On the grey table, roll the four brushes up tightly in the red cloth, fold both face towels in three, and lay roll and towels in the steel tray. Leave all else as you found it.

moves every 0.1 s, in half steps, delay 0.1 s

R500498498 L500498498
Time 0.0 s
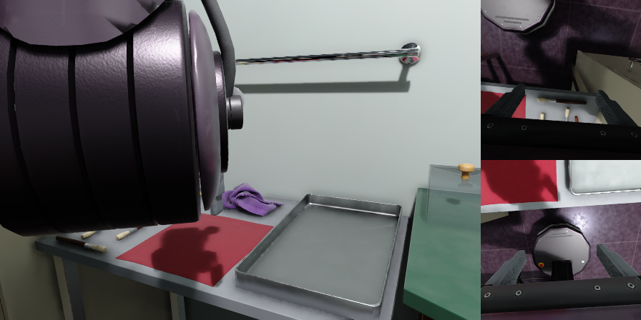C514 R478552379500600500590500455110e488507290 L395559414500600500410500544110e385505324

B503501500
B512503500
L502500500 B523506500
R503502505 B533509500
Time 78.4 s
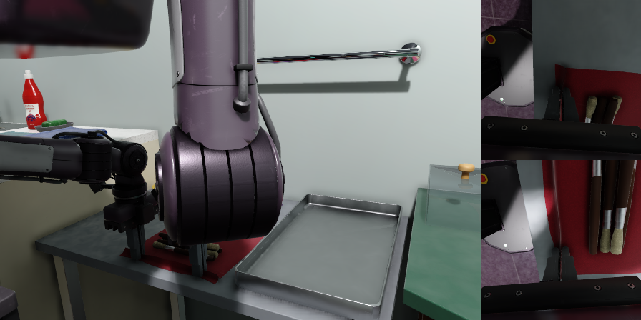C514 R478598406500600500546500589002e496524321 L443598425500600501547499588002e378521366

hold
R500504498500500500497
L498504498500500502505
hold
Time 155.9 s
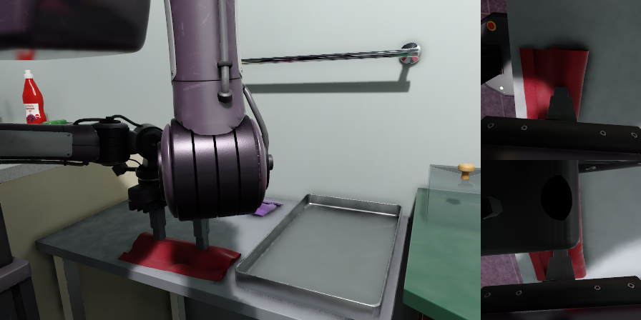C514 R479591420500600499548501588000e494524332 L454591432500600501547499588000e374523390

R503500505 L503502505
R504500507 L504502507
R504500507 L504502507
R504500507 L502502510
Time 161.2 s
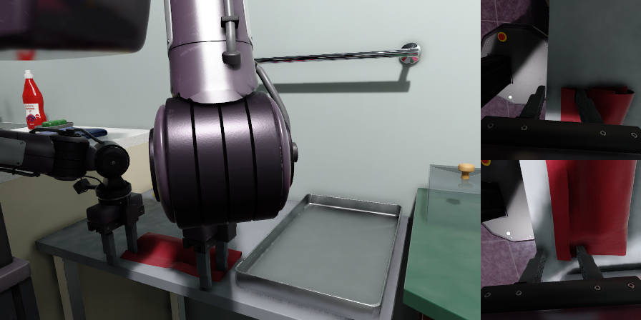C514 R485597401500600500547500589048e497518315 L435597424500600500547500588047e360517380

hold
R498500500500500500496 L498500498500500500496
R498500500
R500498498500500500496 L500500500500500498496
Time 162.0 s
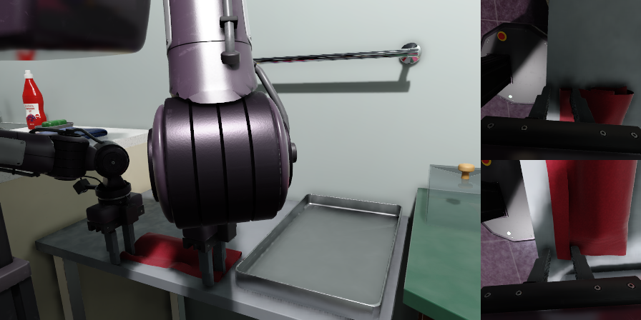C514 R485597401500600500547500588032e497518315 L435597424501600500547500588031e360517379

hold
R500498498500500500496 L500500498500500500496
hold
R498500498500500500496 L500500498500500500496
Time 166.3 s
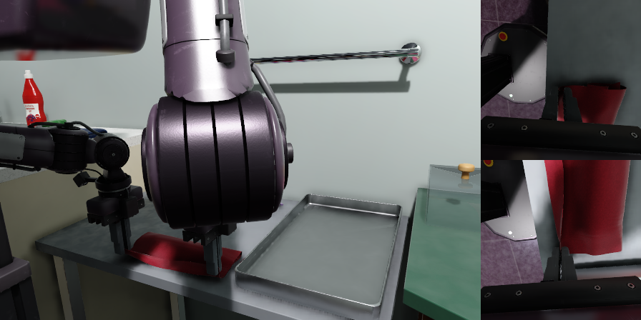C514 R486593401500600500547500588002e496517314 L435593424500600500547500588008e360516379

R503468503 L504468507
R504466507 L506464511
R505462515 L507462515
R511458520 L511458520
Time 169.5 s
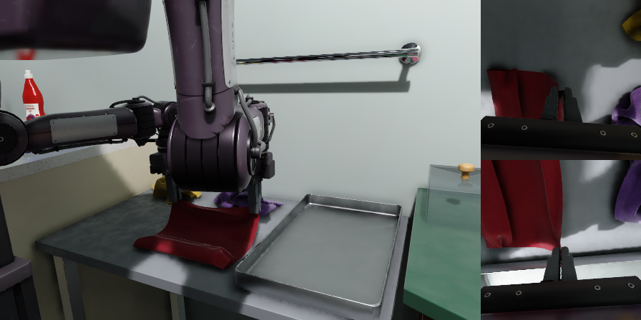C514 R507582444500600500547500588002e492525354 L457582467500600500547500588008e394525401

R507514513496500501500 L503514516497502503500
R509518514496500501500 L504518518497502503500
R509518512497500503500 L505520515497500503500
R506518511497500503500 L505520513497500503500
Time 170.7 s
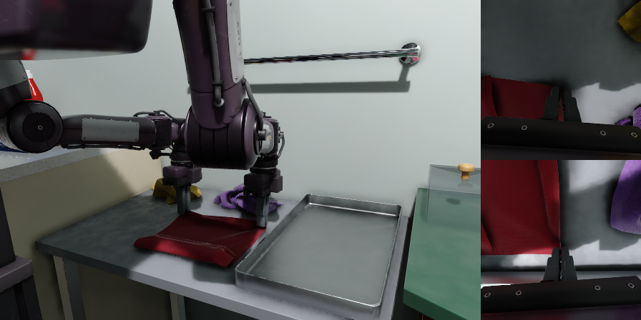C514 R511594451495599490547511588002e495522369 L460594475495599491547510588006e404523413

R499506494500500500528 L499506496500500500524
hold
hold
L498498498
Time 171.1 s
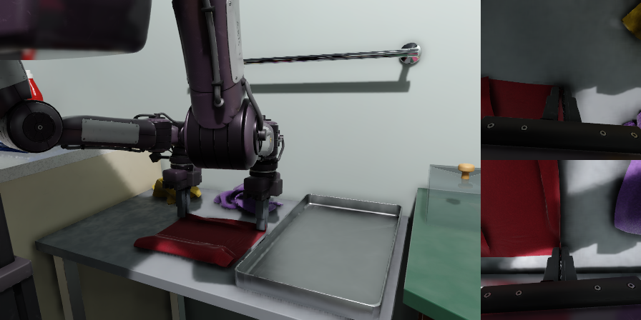C514 R511596450495599491547511588002e495522368 L459596475495599491547510588006e404523413

hold
hold
hold
hold
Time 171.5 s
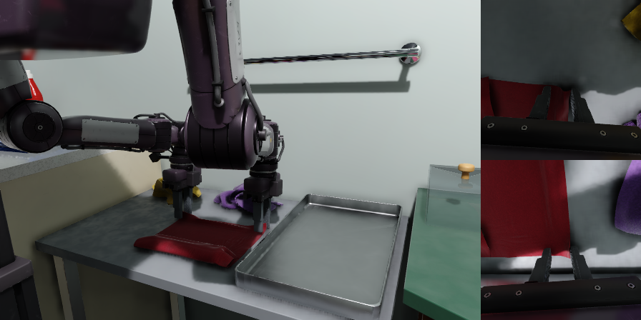C514 R511596450495599490547511588029e495523368 L459596475495599491547510588030e404523413

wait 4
R500496498502500500500 L500496498
R500488498503500497500 L500490498503500497500
R500480498507500496500 L500480498507500496500
R498470498509500496500 L500470498509500496500
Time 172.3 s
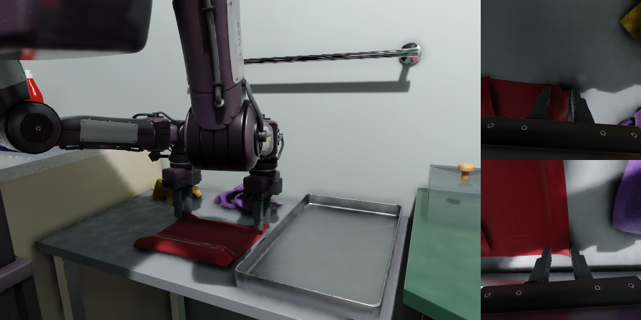C514 R511594450496600492547508588030e495523367 L459595475496600493547508588030e403523412

R498464498509498494500 L500464498509500496500
R500468498507500494500 L500468498507500496500
R500476498505500497510 L499476496507500496510
R496484493504500499500 L496484493
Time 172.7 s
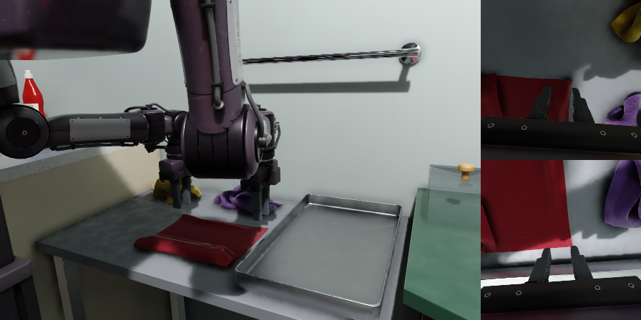C514 R511588450500600499547501588030e495524362 L459588475499600499547501588030e400524409

R493488485 L493488487
R488492474 L487490476
R484494465 L482492465
R478494456 L478494454
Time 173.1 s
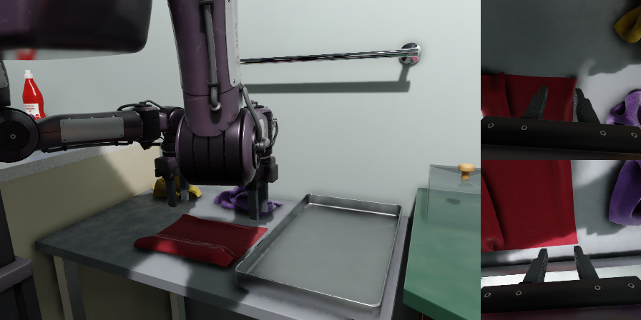C514 R509586446500600500547500588040e494525358 L457585471499600500547500588040e396525405

R474494448 L474496446
R470494439 L471496441
R467496434 L467496435
R464498430 L464498430
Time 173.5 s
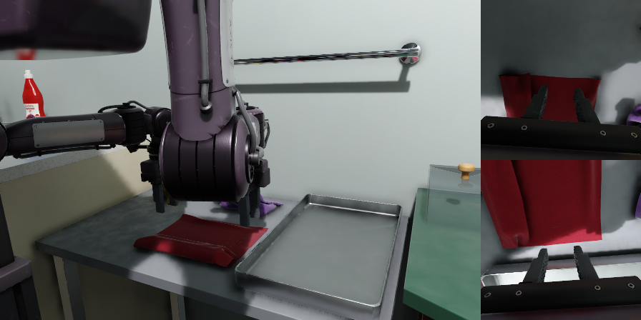C514 R503584434500600500547500588040e491525347 L452584459499600501547500588040e389525397

R468498437 L467498435
R482498463 L482498463
L495500489
hold
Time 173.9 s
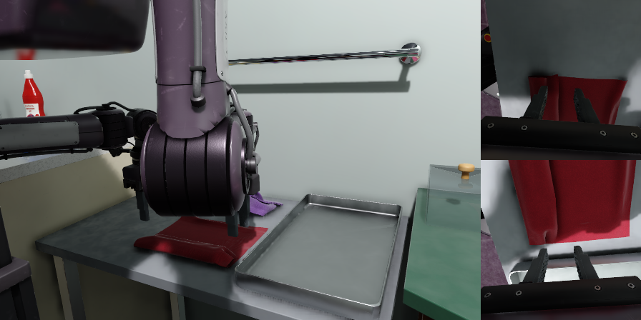C514 R497584424500600500547500588040e490524334 L446584449499600501547500588040e379524388

hold
hold
hold
R499498496 L497498497
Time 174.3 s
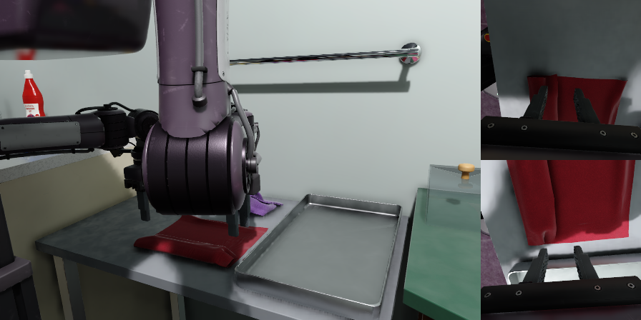C514 R498584424500600500547500588040e490524334 L446584449499600500547500588040e379524388

hold
L500500498
hold
hold
R467500499500500500540 L517500476500500498539
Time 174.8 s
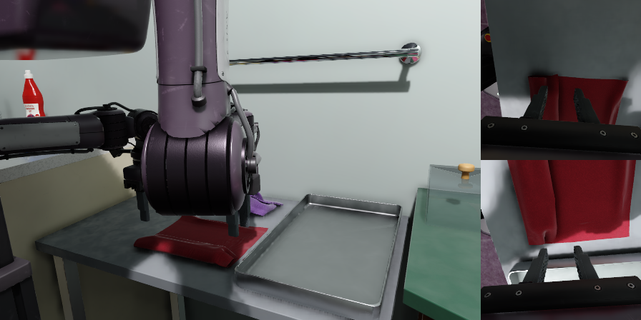C514 R498584424500600500547500588040e490524334 L446584449499600500547500588040e379524388

R436504500 L535504453
R432508498 L536506449
R442510498 L529508457
R456510497 L524510468
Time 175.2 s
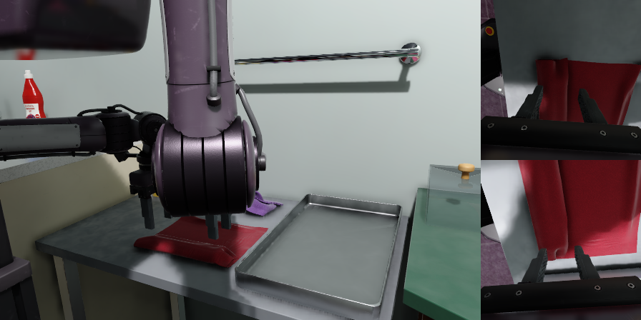C514 R486586424500600500547500588049e492524334 L453585440500600500547500588061e378524389

R473512498 L514512479
R487516497 L505516487500500498500
R493520495 L500520492
R497522497 L499522496
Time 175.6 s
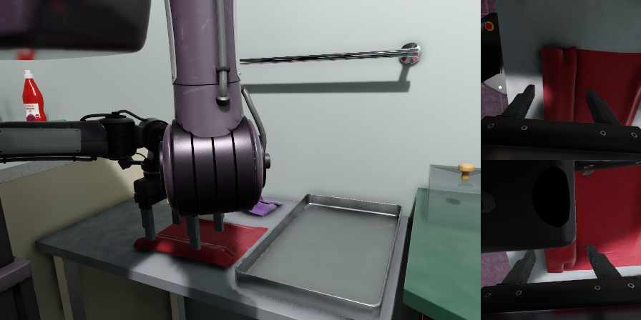C514 R481588424500600500547500588080e494524335 L456588436500600500547500588079e378524390

R499522496 L498522498
R500518498 L500518498
R500516498 L500516498
R500514498 L500514498
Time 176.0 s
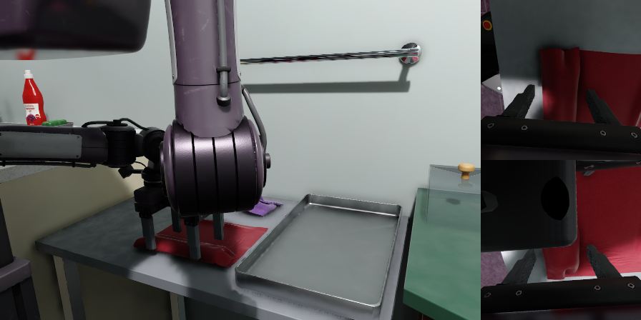C514 R481593424500600499547500588080e494524335 L455593436500600500547500588079e378524391

R500514498 L500514498
R500512500 L500512498
R498510500 L500510498
hold
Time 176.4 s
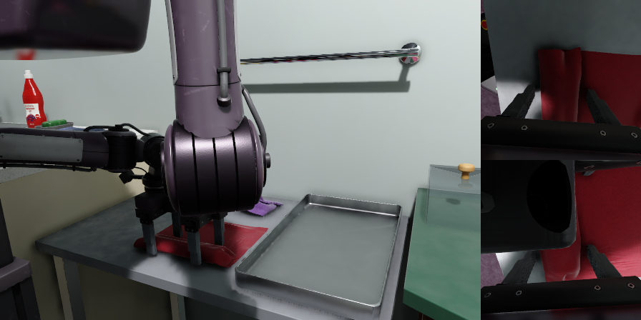C514 R481597424500600500547500588080e494524336 L455597436501600500547500588079e378524391

hold
R500500498
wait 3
L500500500
hold
L500500500
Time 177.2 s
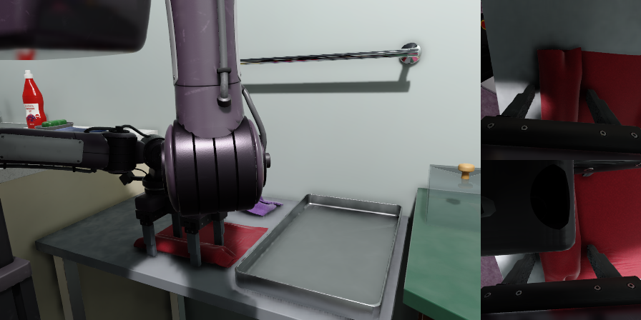C514 R481597424500600500547500588080e494525336 L456597436501600500547500588079e378524391

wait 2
R502500500502500500486 L500498500500498500486
R502500498502500500480 L500500500500498502480
hold
L498498498
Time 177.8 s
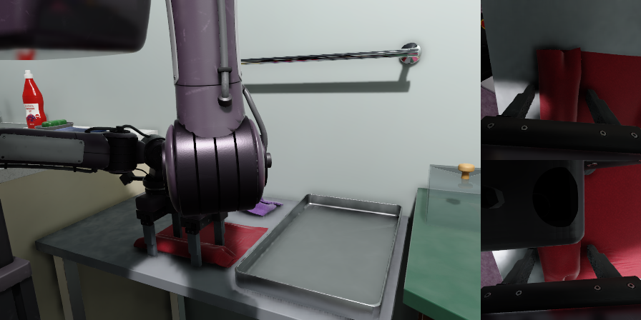C514 R481597424500600500547500588080e494524336 L456597436500600500546500589073e379524392

hold
R500498498500498500492 L497500497500500500493
R499500496 L499500494
R497500495500500500495 L499500494500500500494
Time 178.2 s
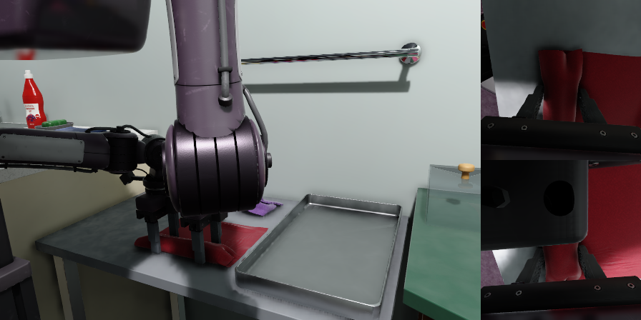C514 R481597424500600500546500589052e494524336 L455597436500600500546500589052e379524392

R496498493 L496498493
R496498493 L496498493
R497500495 L497500495
R497500497 L497500497
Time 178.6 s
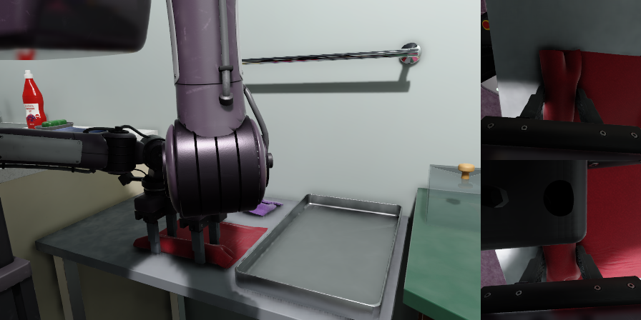C514 R480597422500600500546500589047e494524335 L455597435500600500546500589046e378524391

hold
hold
hold
R498496498500500502496 L499500496500502498496
R497496497500502502490 L499500494500502498492
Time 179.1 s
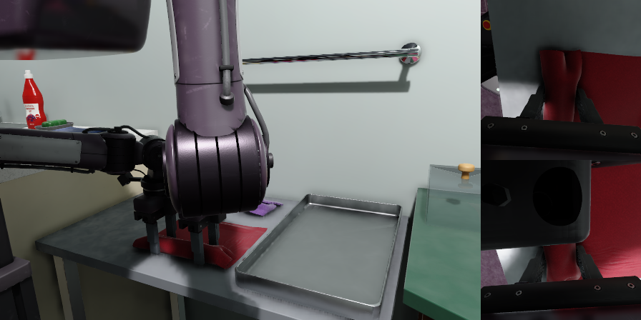C514 R480597422500600500546500589047e494524335 L455597434500600500546500589046e377524391

R497498495 L499498494
R496500493500500500490 L499498494500500500490
R499500496500500500493 L496500493500500500493
R499500496
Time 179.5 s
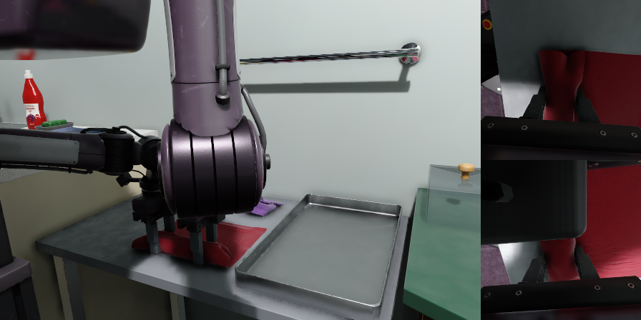C514 R479597421499600500547500588041e494524334 L454597434500600500547500588041e377524390

R499500496 L499498494500502500493
L499498494500502500504
hold
hold
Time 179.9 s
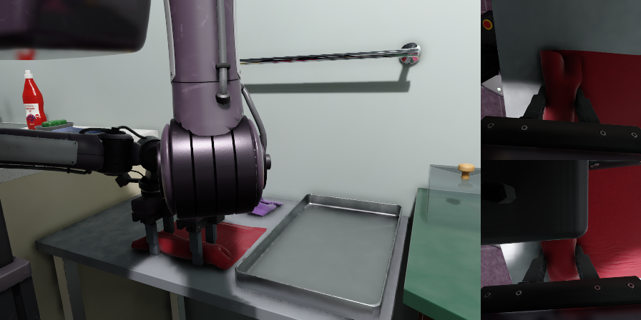C514 R479597421499600500547500589041e494524333 L454597433500600500546500589040e376524390

hold
hold
hold
hold
R500500502502502498510 L500498498500502500510
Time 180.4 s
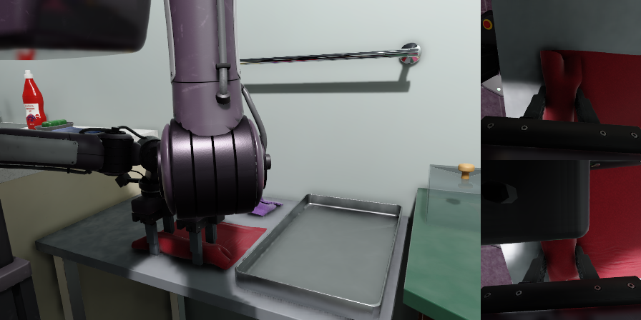C514 R479597420499600500546500589040e494524333 L454597433500600500546500589040e376524390

R503500503501502496508 L500498498498504500508
R503500503 L501498504
R503500505500502500514 L501498506500500500503
R503500505 L503498505
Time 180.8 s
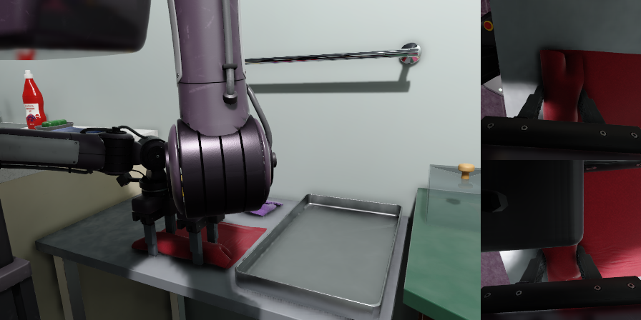C514 R480597421501600500547499588046e495524334 L454597433500600499548501588050e377524390

R503498505500500500509 L503498505500500500509
R501498506 L503498505
R501498504 L501500506
R500498502 L500500502
